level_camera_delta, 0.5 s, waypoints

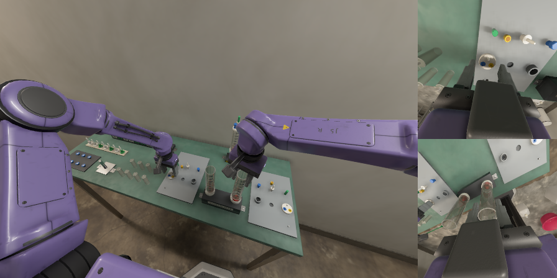R 110 414 253, 0 100 0, 82 0 -57, 36. L -193 594 401, 0 100 0, 96 0 -29, 53. Base. Camera 645, 0 68 73, 100 0 0

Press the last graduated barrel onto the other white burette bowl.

R500532500500500500488 L500524500500500500500 B500500500
